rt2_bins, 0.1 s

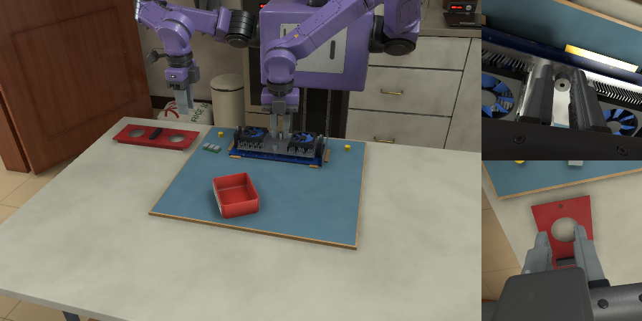R 437 -298 117, 0 -1 -100, 100 0 0, 27. L 408 -38 51, 0 0 -100, -12 99 0, 21. Base. Camera 1385 177 610, -79 -27 -54, -29 95 -5

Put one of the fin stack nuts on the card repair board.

0 128 128 128 128 128 128 182 128 128 128 128 128 84 199 128 128 128
